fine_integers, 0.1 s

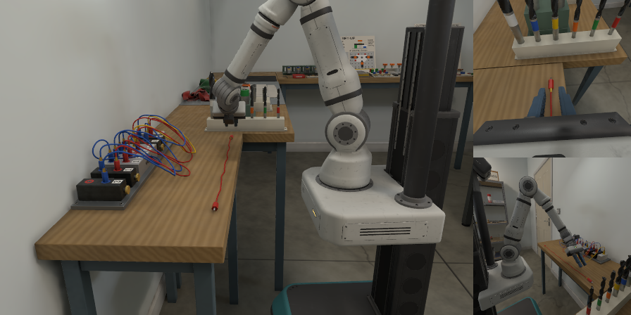R 390 -319 78, -6 -76 -65, -100 8 0, 23. Base. Camera 397 1028 411, -2 -94 -33, -100 3 -2
38996,-31938,7815,16306,-17595,7548,2302,0,0,0

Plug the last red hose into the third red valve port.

38886,-32305,6228,16297,-17602,7552,2302,9,0,-3
